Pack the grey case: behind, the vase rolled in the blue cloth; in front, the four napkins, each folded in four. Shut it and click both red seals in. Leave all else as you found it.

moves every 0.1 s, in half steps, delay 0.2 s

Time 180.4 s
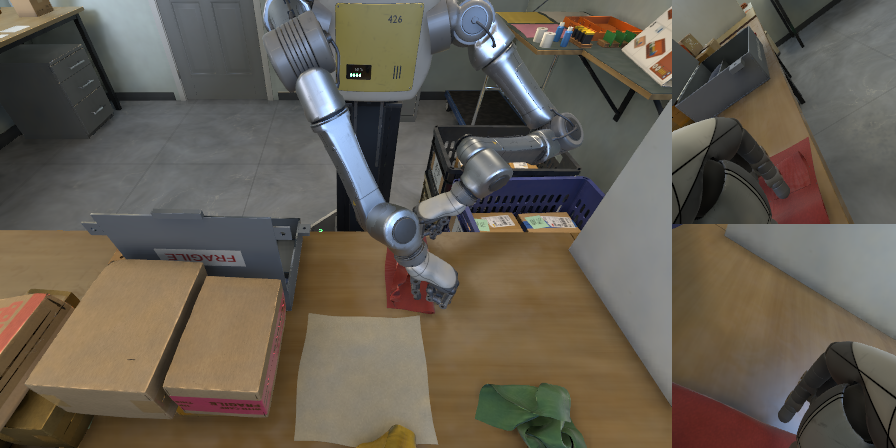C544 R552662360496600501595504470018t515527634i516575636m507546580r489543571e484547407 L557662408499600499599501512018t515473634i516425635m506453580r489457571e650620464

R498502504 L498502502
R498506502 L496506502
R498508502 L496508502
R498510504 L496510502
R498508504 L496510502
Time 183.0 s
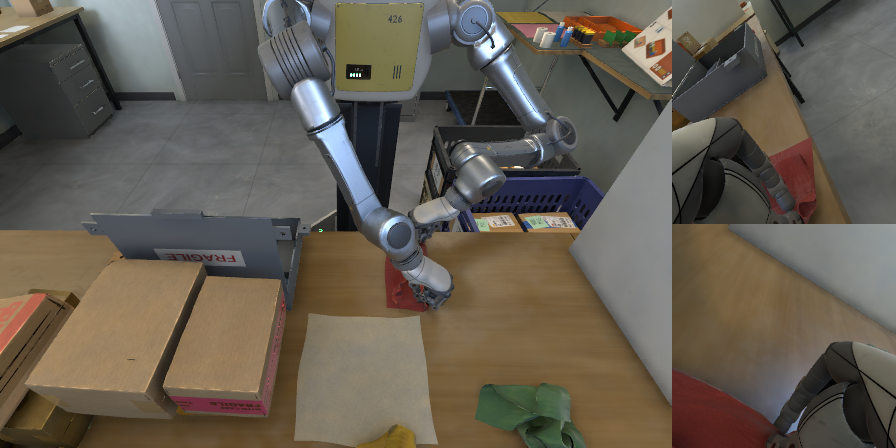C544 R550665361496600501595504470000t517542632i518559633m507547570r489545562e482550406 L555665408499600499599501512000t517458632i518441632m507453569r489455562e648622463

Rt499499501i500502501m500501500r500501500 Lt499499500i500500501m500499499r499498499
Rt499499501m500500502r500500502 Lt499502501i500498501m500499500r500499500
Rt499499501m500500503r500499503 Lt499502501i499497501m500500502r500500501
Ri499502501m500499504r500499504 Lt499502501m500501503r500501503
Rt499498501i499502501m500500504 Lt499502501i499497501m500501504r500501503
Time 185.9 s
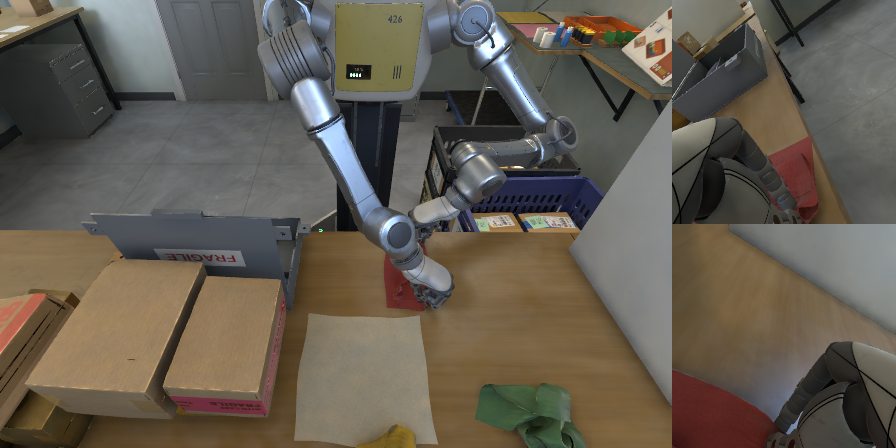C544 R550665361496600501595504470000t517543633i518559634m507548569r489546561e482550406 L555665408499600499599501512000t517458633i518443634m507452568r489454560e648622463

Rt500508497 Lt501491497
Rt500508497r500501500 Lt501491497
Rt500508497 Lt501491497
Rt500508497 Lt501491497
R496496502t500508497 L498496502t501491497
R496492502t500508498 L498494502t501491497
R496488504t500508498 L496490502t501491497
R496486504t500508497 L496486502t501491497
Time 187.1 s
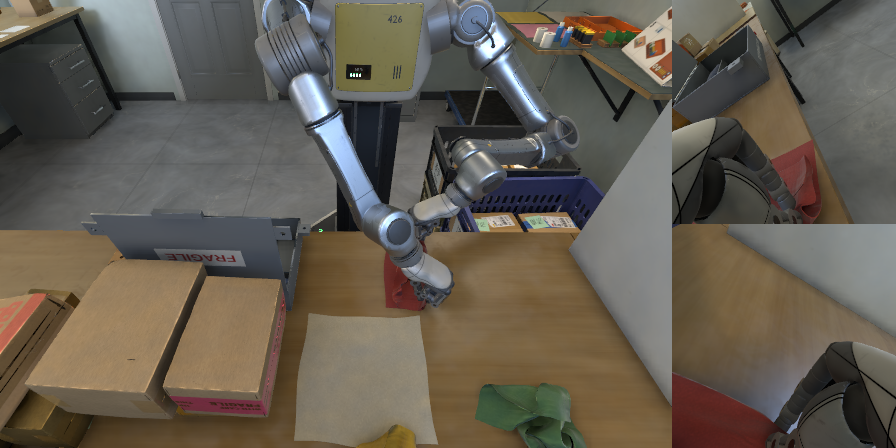C544 R549662360496600501595504470000t517543633i518559634m507549568r489547560e481547406 L554662408499600499599501512000t517457633i518442634m507451568r489454560e648621462

R496488504t500508497 L496488502t501491497
R496492504t500508497 L496490502t501491497
Rt500508497 Lt501491497
Rt500508497 Lt501491497
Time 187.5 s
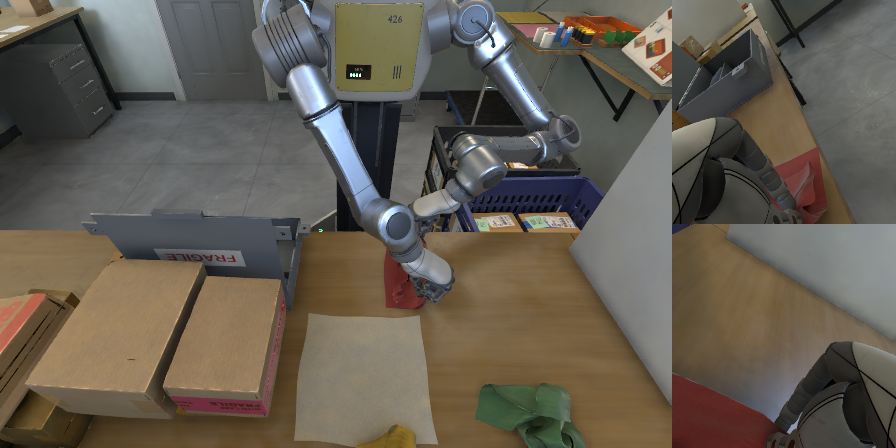C544 R549659361496600501595504470000t517543633i518559634m507549568r489547560e481544407 L554659408499600499599501512000t517457633i518442634m507451568r489454560e648620461

Rt500508497 Lt501491497
Rt500508498 Lt501491497
Rt500508498 Lt501491497
Rt500508497 Lt501491497
Rt500508497 Lt501491497
Rt500508497 L496498502t501491497
Rt500508497 Lt501491497
Rt500508497 Lt501491497
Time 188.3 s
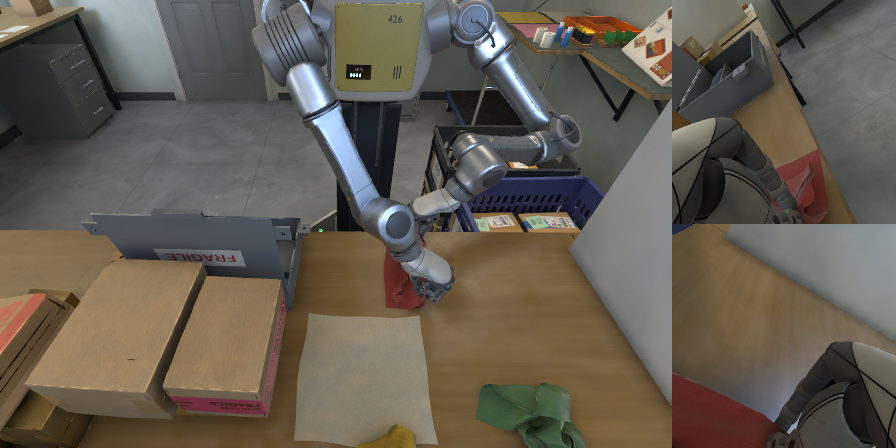C544 R549659361496600501595504470000t517543633i518559634m507549568r489547560e481544407 L553659408499600499599501512000t517457633i518442634m507451568r489454560e648620461

Rt500508497 Lt501491497
Rt500508497 Lt501491497
R498492504t500508497 L500494502t501491497
R498484504t500508497 L500486502t501491497
R498474502t500508497 L498474502t501491497
R496464500t500508497 L498464500t501491497
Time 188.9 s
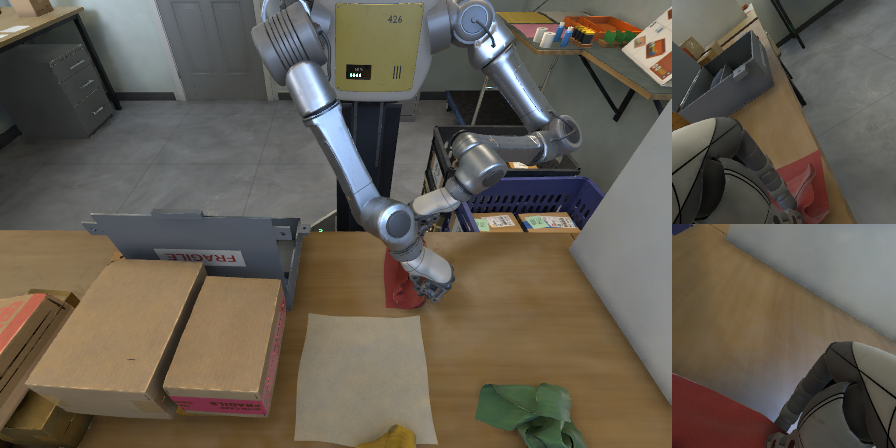C544 R549658361496600501595504470000t517543633i518559634m507549568r489547560e481543407 L553658408499600499599501512000t517457633i518442634m507451568r489454560e648620460

R496456500t500508498 L498456498t501491497
R498448500t500508498 L498448498t501491497
R498446498t500508497 L498444496t501491497
R500444498t500508497 L500446494t501491497e500480474
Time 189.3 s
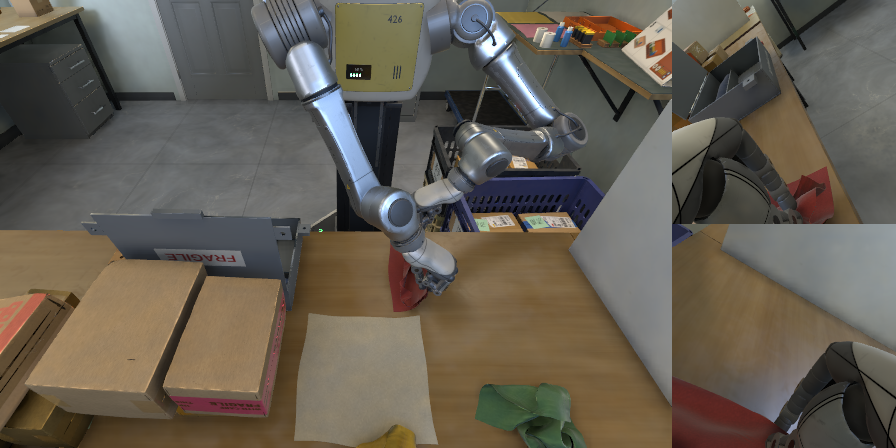C544 R549649360496600501595504470000t517543633i518559634m507549568r489547560e482534408 L553649408499600499599501512000t517457633i518442634m507451568r489454560e649616457

R502446494t500508497 L502446492t501491497
R506446490t500508497e522468514 L506446490t501491497
R510448488t500508497e518476512 L512448488t501491497
R514450486t500508497e522484510 L516448486t501491497
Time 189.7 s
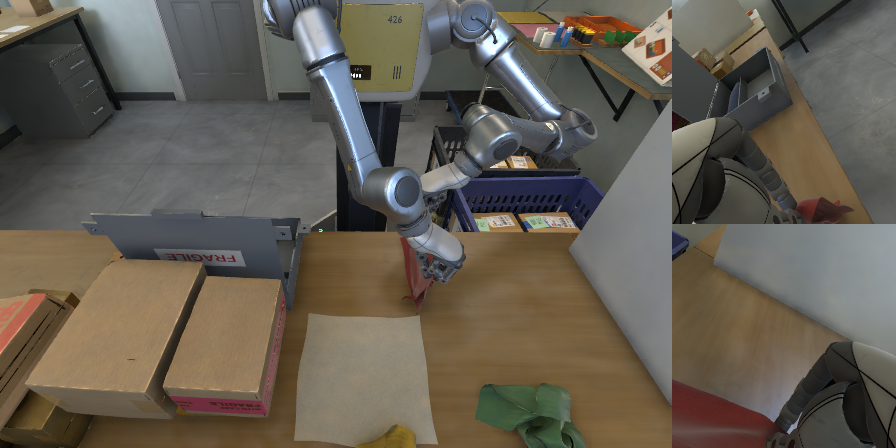C544 R550637358496600501595504470000t517543633i518559634m507549568r489547560e486525412 L554637406499600499599501512000t517457633i518442634m507451568r489454560e650611452

R518452486t500508497e520490508 L518452484t501491497
R518458486t500508497e514496504 L518458484t501491497
R514466488t500508497e510502502 L514468486t501491497
R510474490t500508497e508506500 L510474490t501491497
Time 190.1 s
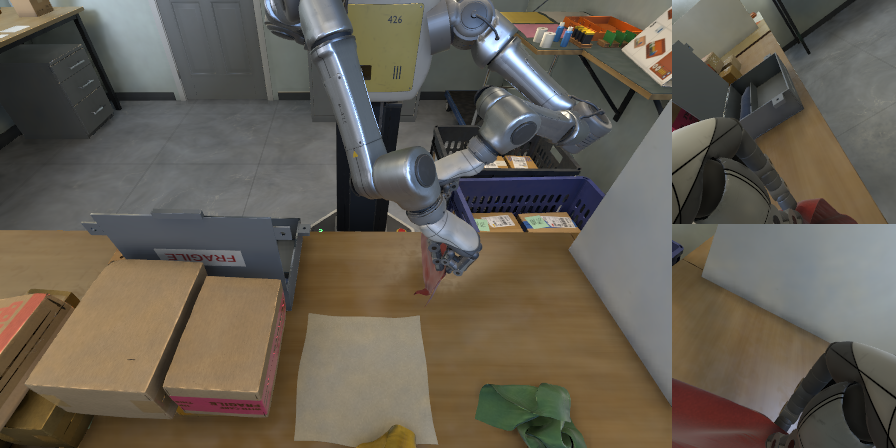C544 R554627354496600501595504470000t517543633i518559634m507549568r489547560e489521413 L558627402499600499599501512000t517457633i518442634m507451568r489454560e653603449

R506484494t500508497e506510498 L506484496502500500500t501491497
Rt500508498 L502492498t501491497
Rt500508498 Lt501491497
Rt500508497 L498498502t501491497
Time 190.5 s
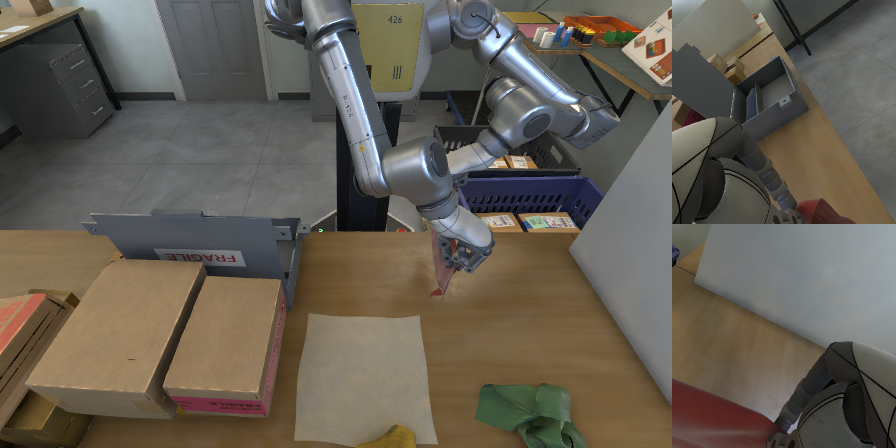C544 R555624353496600501595504470000t517543633i518559634m507549568r489547560e490521414 L560624400499600500599501511000t517457633i518442634m507451568r489454560e654601447

Rt500508497 Lt501491497
Rt500508497 Lt501491497
Rt500508497 Lt501491497
R498498502t500508497 Lt501491497
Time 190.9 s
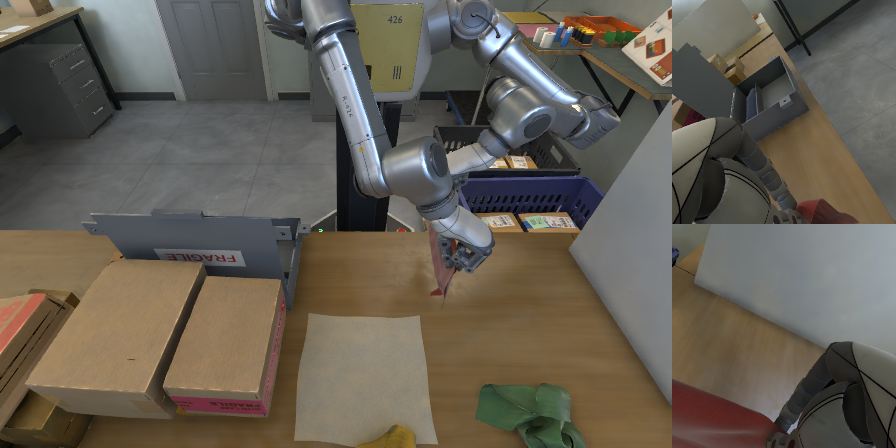C544 R555624353496600501595504470000t517543633i518559634m507549568r489547560e489521414 L560624400499600500599501511000t517457633i518442634m507451568r489454560e654601447

Rt500508497 Lt501491497
R498498502t500508497 Lt501491497
Rt500508497 Lt501491497
Rt500508497 Lt501491497
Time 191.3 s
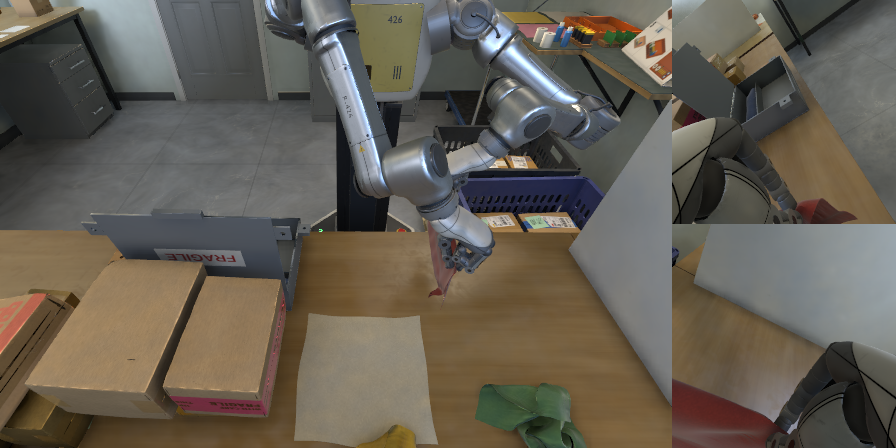C544 R555624352496600501595504470000t517543633i518559634m507549568r489547560e490521414 L560624400499600500599501512000t517457633i518442634m507451568r489454560e654601447

Rt500508497 Lt501491497
Rt500508497 Lt501491497
Rt500508498 Lt501491497
Rt500508498 Lt501491497
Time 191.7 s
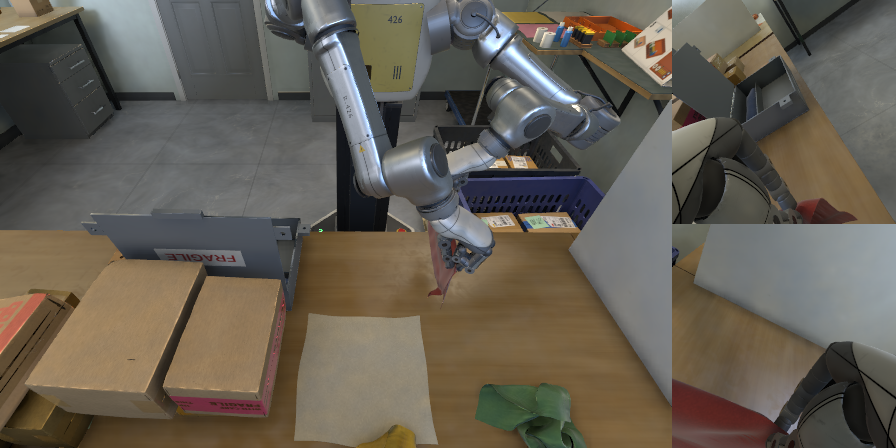C544 R555624352496600501595504470000t517543633i518559634m507549568r489547560e490521414 L560624400499600500599501511000t517457633i518442634m507451568r489454560e654601447

Rt500508497 Lt501491497
Rt500508497 Lt501491497
Rt500508497 Lt501491497
Rt500508497 Lt501491497
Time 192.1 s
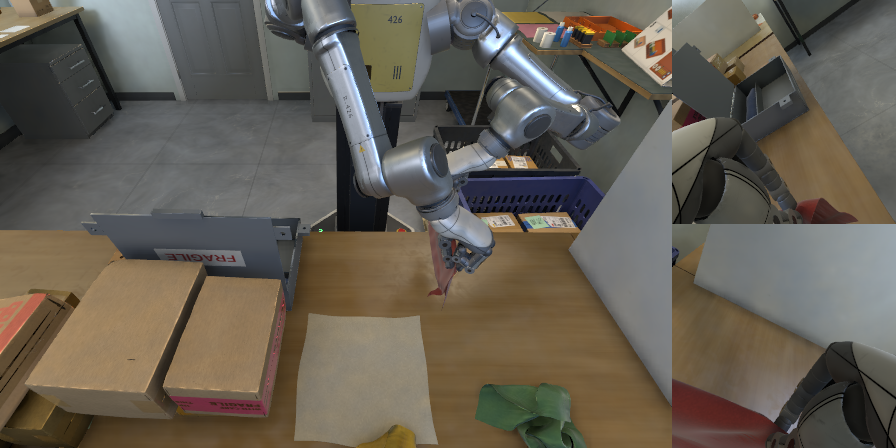C544 R555624352496600501595504470000t517543633i518559634m507549568r489547560e490521414 L560624400499600500599501511000t517457633i518442634m507451568r489454560e654601447

Rt500508497 Lt501491497
Rt500508497 Lt501491497
Rt500508497 Lt501491497
Rt500508497 Lt501491497
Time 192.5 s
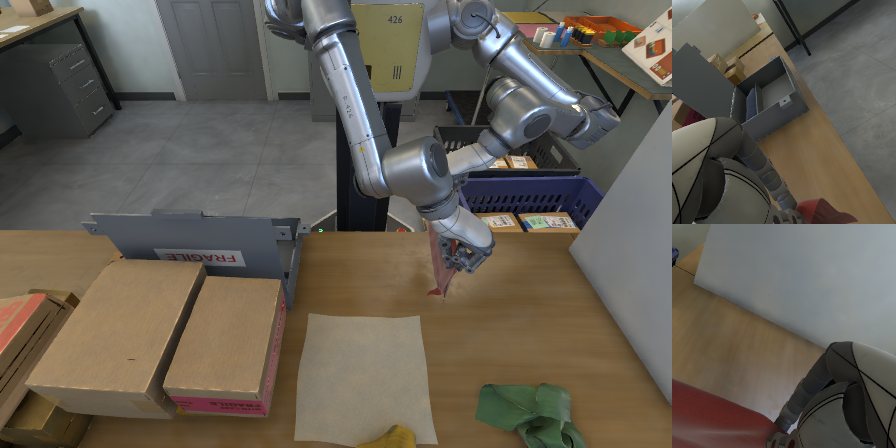C544 R555624352496600501595504470000t517543633i518559634m507549568r489547560e490521414 L560624400499600500599501511000t517457633i518442634m507451568r489454560e654601447

Rt500508497 Lt501491497
Rt500508497 Lt501491497
Rt500508497 Lt501491497
Rt500508498 Lt501491497
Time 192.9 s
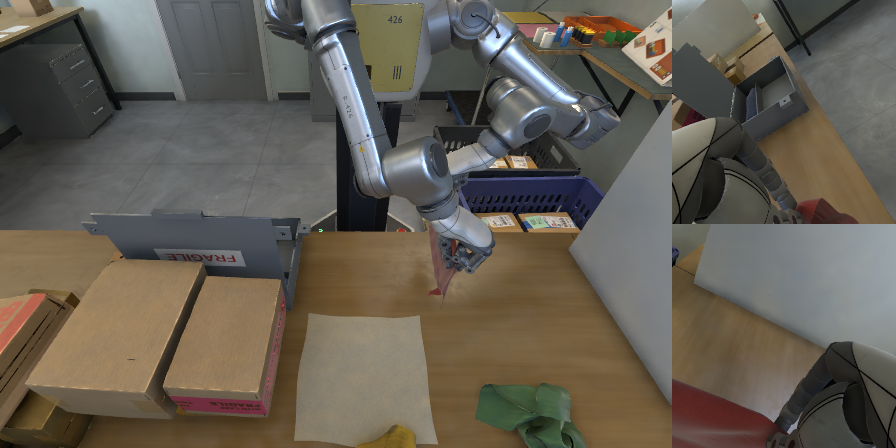C544 R555624352496600501595504470000t517543633i518559634m507549568r489547560e490521414 L560624400499600500599501511000t517457633i518442634m507451568r489454560e654601447

Rt500508498 Lt501491497
Rt500508497 Lt501491497
Rt500508497 Lt501491497
Rt500508497 Lt501491497
Rt500508497 Lt501491497
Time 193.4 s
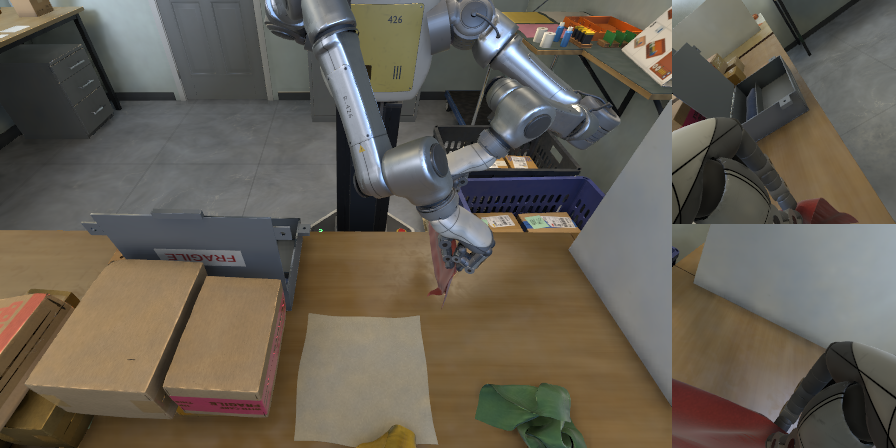C544 R555624352496600501595504470000t517543633i518559634m507549568r489547560e490521414 L560624400499600500599501511000t517457633i518442634m507451568r489454560e654601447

Rt500508497 Lt501491497
Rt500508497 Lt501491497
Rt500508497 Lt501491497
Rt500508497 Lt501491497
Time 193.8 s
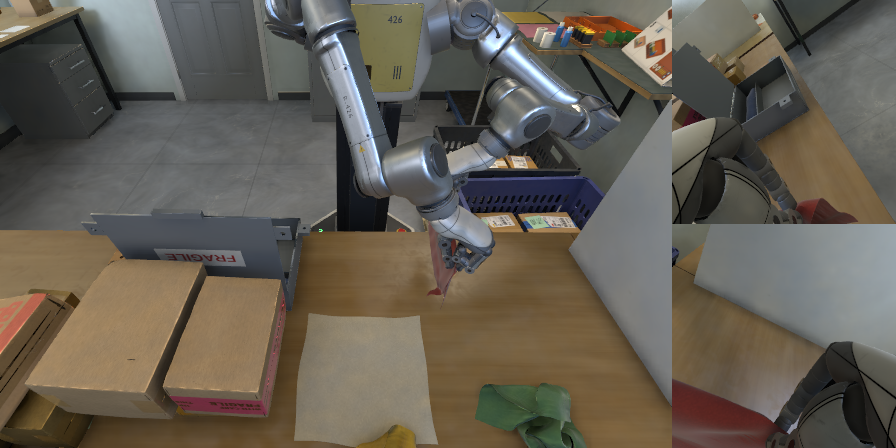C544 R555624352496600501595504470000t517543633i518559634m507549568r489547560e490521414 L560624400499600500599501511000t517457633i518442634m507451568r489454560e654601447

Rt500508497 Lt501491497
Rt500508497 Lt501491497
Rt500508497 Lt501491497
Rt500508498 Lt501491497
R490498504t500508498 L490498504t501491497
R480498506t500508497 L480498506t501491497
R464500510t500508497e458502490 L464500510t501491497
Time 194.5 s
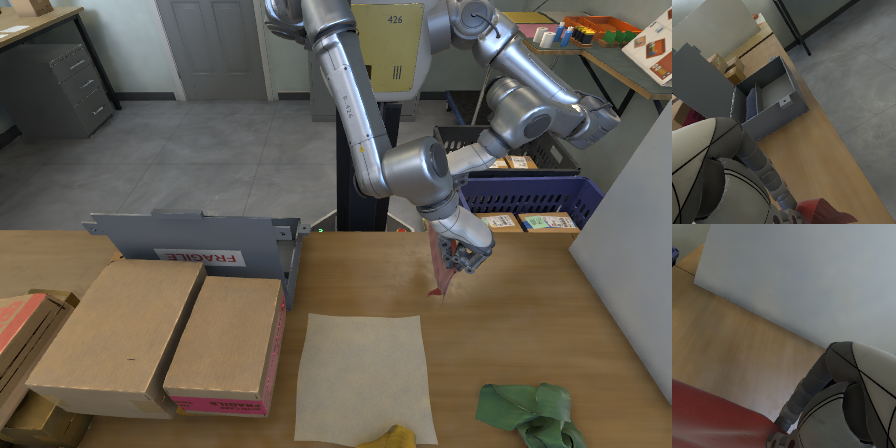C544 R555624352496600501595504470000t517543633i518559634m507549568r489547560e489521414 L559624400499600500599501512000t517457633i518442634m507451568r489454560e653601447

R450502514t500508497 L450502512t501491497
R440502514t500508497 L440504514t501491497
R434504518t500508497 L436506516t501491497
R436506518t500508497 L436506518498500500500t501491497
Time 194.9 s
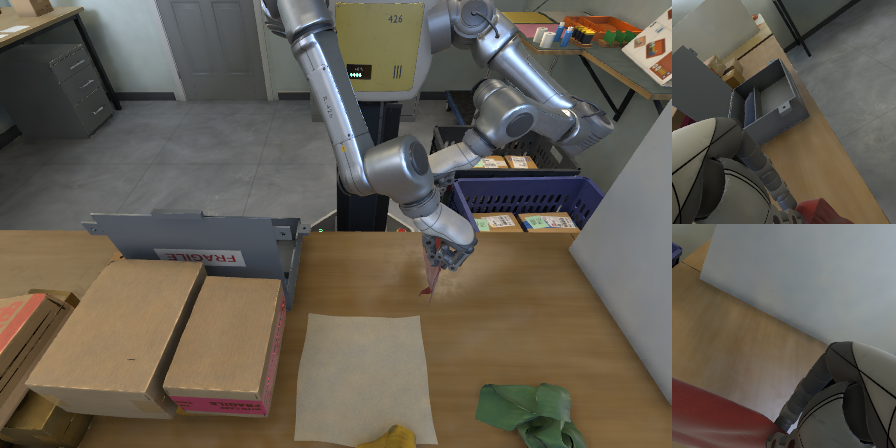C544 R545625355496600501595504470000t517543633i518559634m507549568r489547560e478519412 L550625402499600500599501511000t517457633i518442634m507451568r489454560e647604442

R442508518t500508497 L440508518t501491497
R448510518t500508497 L448508518t501491497
R450512518t500508497 L452512518t501491497
R454514518t500508497 L456514518t501491497
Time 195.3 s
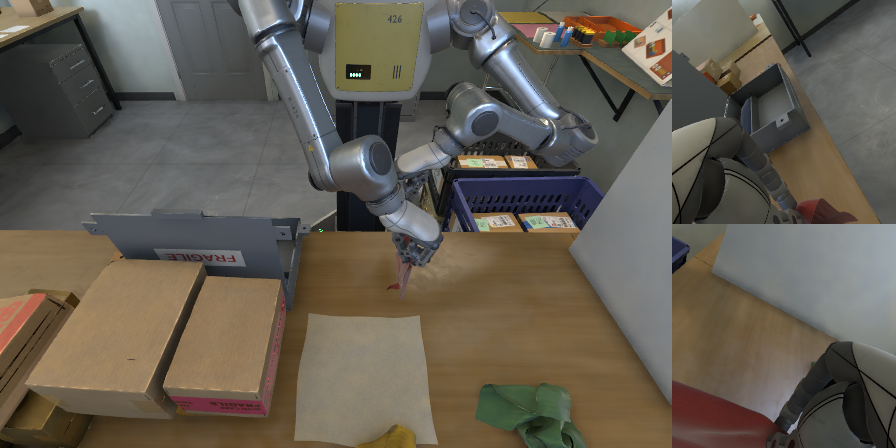C544 R532627359496600501595504470000t517543633i518559634m507549568r489547560e465518412 L536627406500600500599501511000t517457633i518442634m507451568r489454560e638609437

R458516516t500508497 L458516518t501491497
R464518516t500508498 L464518516t501491497e468528498
R474520514t500508498 L474520514t501491497
R488520510t500508497 L488520510t501491497
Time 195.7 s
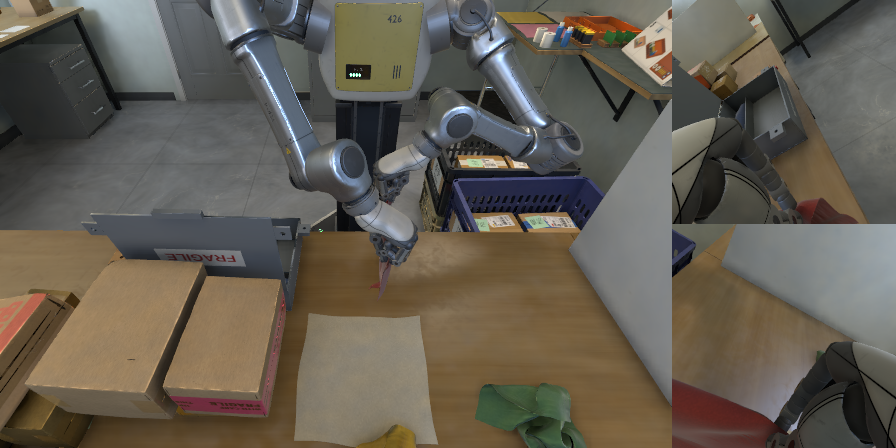C544 R524630362496600501595504470000t517543633i518559634m507549568r489547560e455520412 L529631409500600500599500511000t517457633i518442634m507451568r489454560e630614436

R502522506t500508497 L502522506t501491497
R514524504t500508497 L514524502t501491497
R524524500t500508497 L524526502t501491497
R528526500t500508497 L530526500t501491497
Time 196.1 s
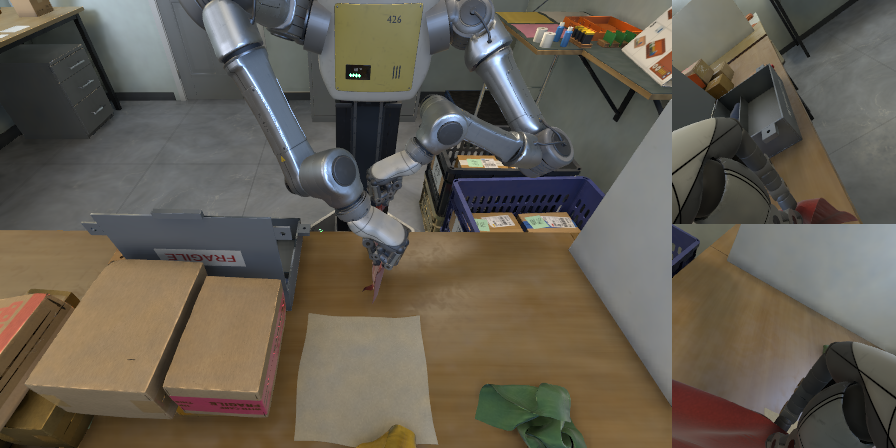C544 R524636363496600501595504470000t517543633i518559634m507549568r489547560e454525411 L528636410499600500599501511000t517457633i518442634m507451568r489454560e630617438

R530526500t500508497 L530524500t501491497
R528524500t500508497 L528526500t501491497
R526524502t500508497 L526526500t501491497
R528524500t500508497 L528526500t501491497
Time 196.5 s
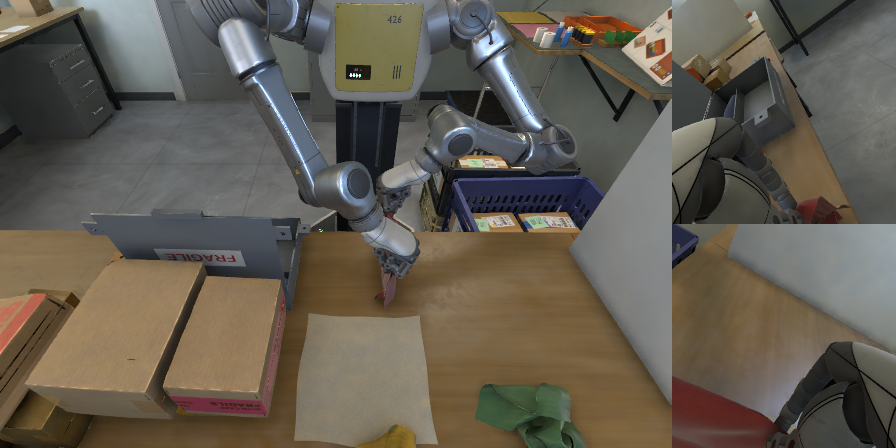C544 R530642362496600502595504470000t517543633i518559634m507549568r489547560e459530409 L535642410499600500599501511000t517457633i518442634m507451568r489454560e636618444

R528526500t500508497 L528526500t501491497
R530526500t500508497 L528526500t501491497
R528524500t500508498 L530526498t501491497
R528524500t500508498 L530524500t501491497
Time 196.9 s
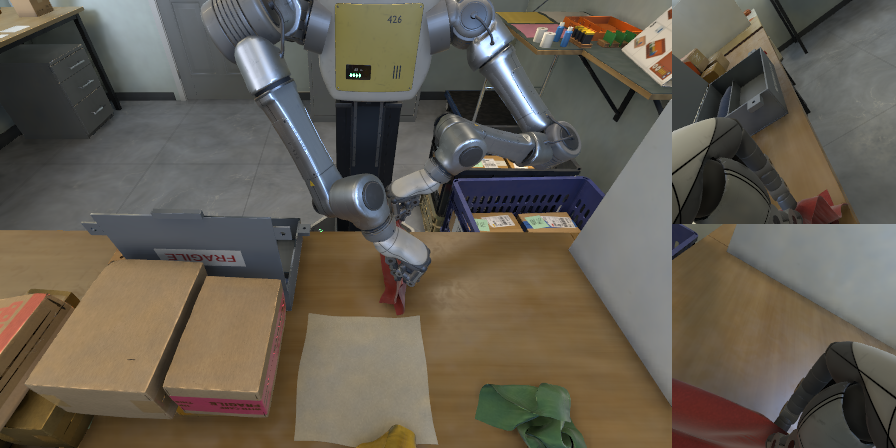C544 R537647362496600502595504470000t517543633i518559634m507549568r489547560e464536407 L541648409499600500599501511000t517457633i518442634m507451568r489454560e641618450

R528524500t500508497 L528524500t501491497
R528524500t500508497 L528524500t501491497
R526524500t500508497 L526522498t501491497
R526522500t500508497 L526522498t501491497
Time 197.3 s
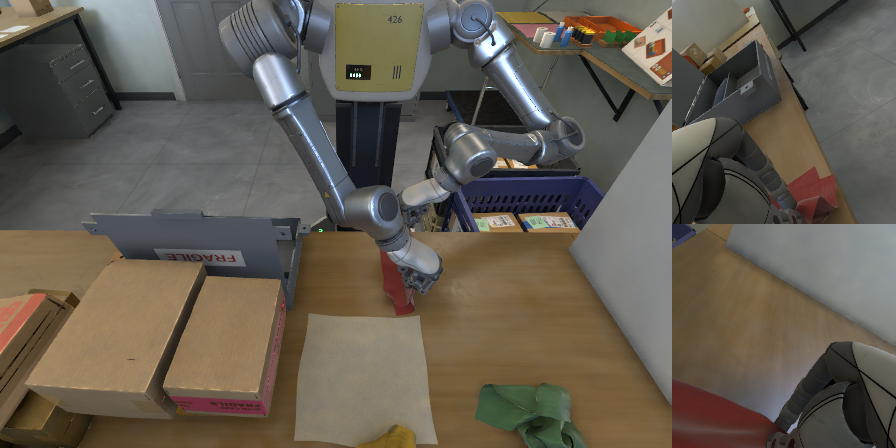C544 R543653361496600502595504470000t517543633i518559634m507549568r489547560e470542406 L548653409499600500599501511000t517457633i518442634m507451568r489454560e646618455

R526520500t500508497 L526522500t501491497
R526520500t500508497 L526520500t501491497
R524520500t500508497 L526520500t501491497
R524518500t500508497 L524518500t501491497e508502516
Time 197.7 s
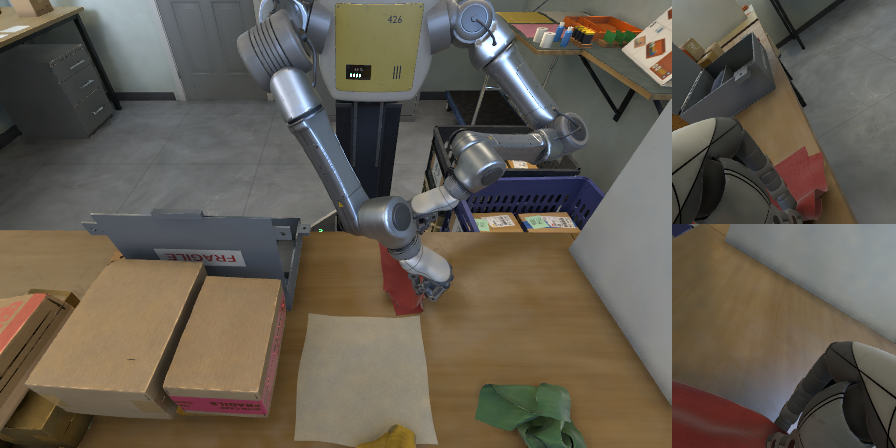C544 R549658360496600502595504470000t517543633i518559634m507549568r489547560e476548406 L554658408499600500599501511000t517457633i518442634m507451568r489454560e650617459

R522514500t500508497 L520516500t501491497
R516510502t500508497 L516512502t501491497
R510508502t500508497 L512508500t501491497
R504504502t500508498 Lt501491497
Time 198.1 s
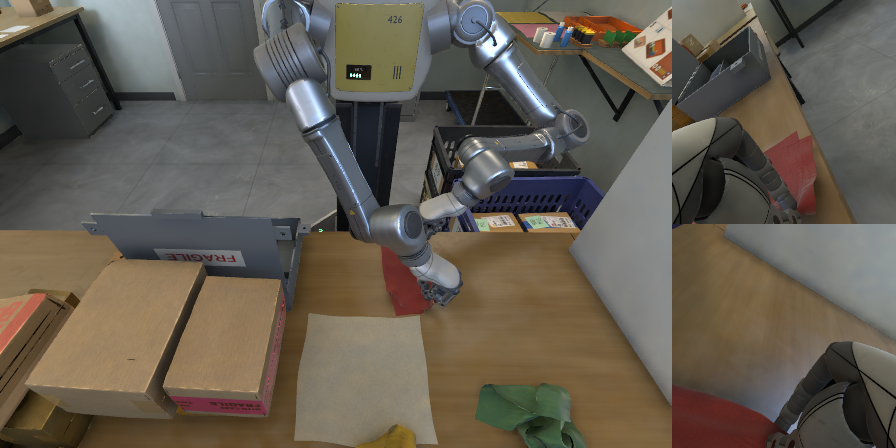C544 R554662360496600501595504470000t517543633i518559634m507549568r489547560e481552406 L559662408499600500599501511000t517457633i518442634m507451568r489454560e652617462

Rt500508498 L500500502t501491497
R498498502t500508497 Lt501491497
Rt500508497 Lt501491497
Rt500508497 Lt501491497
R498500502t500507498i501493498m500500501r500499501 L498500502t500493498i500506498m500500501r500500501
